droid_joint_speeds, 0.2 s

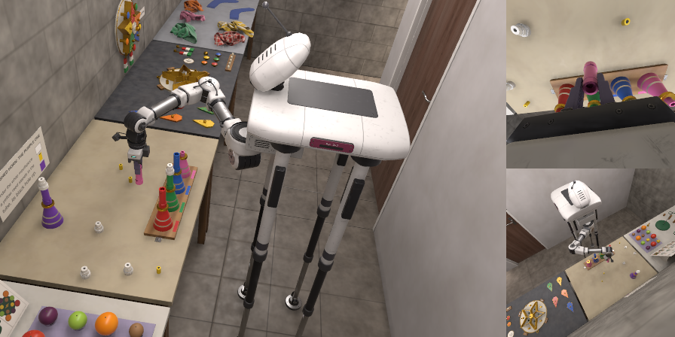R joints 61 103 -87 120 -77 86 -125, 654 4 188, 0 0 -100, 8 -100 0, 25. Torso joints 663. Base. Camera 197 1242 1301, 0 -77 -63, -99 -10 12

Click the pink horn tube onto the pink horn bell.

[0.72, -0.01, 0.21, 0.29, 0.08, 0.07, -0.37, 0.87, 0.000, 0.000, 0.000, 0.00]
